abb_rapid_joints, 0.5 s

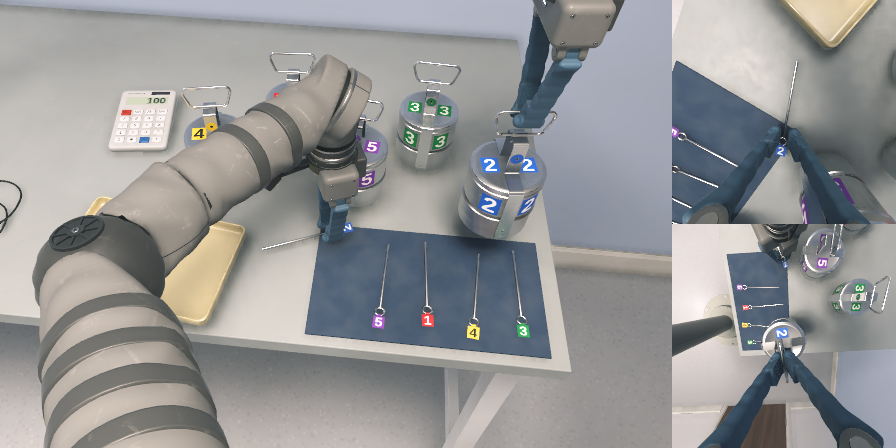R joints 103 16 -93 78 -116 114 -62, 575 -34 1068, 0 0 -100, 100 -6 0, 0. L joints 70 29 -80 73 -139 102 -66, 620 188 816, 1 0 -100, 97 22 1, 11. Camera 98 222 1490, 62 -5 -79, -7 -100 1
T_ROB_R: MoveAbsJ [102.8,16.0,-93.1,78.0,-115.6,113.9,-62.3], vmax, fine, tool0;
T_ROB_R: g_MoveTo 0.0;
T_ROB_L: MoveAbsJ [69.7,28.9,-79.9,72.8,-138.9,102.0,-65.6], vmax, fine, tool0;
T_ROB_L: g_MoveTo 11.1;

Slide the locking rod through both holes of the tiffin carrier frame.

T_ROB_R: MoveAbsJ [102.9,16.0,-93.1,78.0,-115.6,113.9,-62.3], vmax, fine, tool0;
T_ROB_L: MoveAbsJ [70.5,31.8,-82.1,79.0,-137.2,102.1,-73.5], vmax, fine, tool0;
T_ROB_L: g_MoveTo 10.0;
